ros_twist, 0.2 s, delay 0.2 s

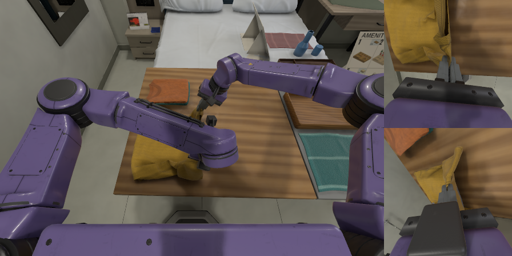R 549 -35 150, 2 41 -91, -19 -89 -41, 3. L 336 -29 150, 29 14 -95, -21 -96 -20, 7. Base. Head 0 57. Camera 120 0 666, 54 0 -84, 0 -100 0

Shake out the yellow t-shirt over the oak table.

right_twist: {linear: {x: -0.002, y: -0.089, z: -0.090}, angular: {x: -0.14, y: 0.03, z: 0.02}}
right_gripper: {position: 0.003}
left_twist: {linear: {x: -0.002, y: -0.089, z: -0.087}, angular: {x: -0.05, y: 0.00, z: 0.03}}
left_gripper: {position: 0.008}
cmd_vel: {linear: {x: 0.000, y: 0.000}, angular: {z: 0.00}}
head: {pan: 0.00, tilt: 0.00}
